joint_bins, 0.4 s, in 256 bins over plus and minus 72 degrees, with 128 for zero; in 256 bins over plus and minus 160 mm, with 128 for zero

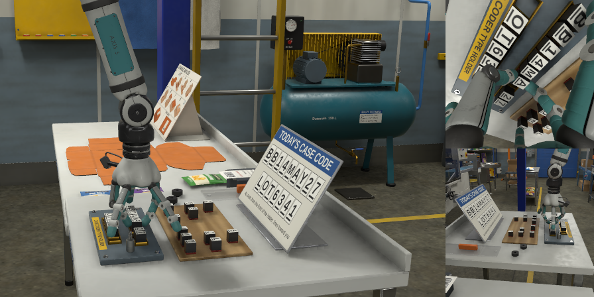R joints 10 49 113 -2 18 14, 509 -81 36, 0 -1 -100, 92 -38 1, 86, tips 0 -19 146, 111 -36 130, 9 14 147, -69 95 129, -111 -36 130. Torso joints 863. Base. Camera 178 -1453 563, 35 90 -25, 93 -35 2

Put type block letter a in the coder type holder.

128 129 128 128 128 128 115 128 128 128 128 128 128 128 128 128 128 128 128 128 128 128 128 128 128 128
